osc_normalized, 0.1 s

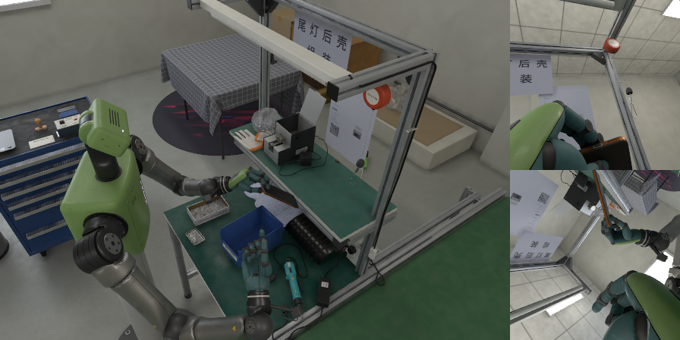R 507 -260 540, 6 41 91, -1 91 -41, 27, tips 15 17 125, 15 76 125, 7 44 74, -10 40 66, -21 39 59. L 547 55 433, 90 -34 -27, -35 -17 -92, 3, tips 15 -34 124, 23 -52 125, 6 -52 124, -9 -40 59, -21 -40 53. Camera 440 -889 1329, 5 76 -65, 100 -7 0

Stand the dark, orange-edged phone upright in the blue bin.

[0.022, 0.008, -0.110, 0.118, 0.229, 0.050, 0.42, 0.000, 0.000, 0.000, 0.000, 0.000, 0.000, 0.000, 0.000, 0.000, 0.000, 0.000, 0.000, 0.000, 0.000, 0.000, -0.017, -0.027, 0.023, -0.056, 0.099, -0.084, 1.00, 0.000, 0.000, 0.000, 0.000, 0.000, 0.000, 0.000, 0.000, 0.000, 0.000, 0.000, 0.000, 0.000, 0.000, 0.000]
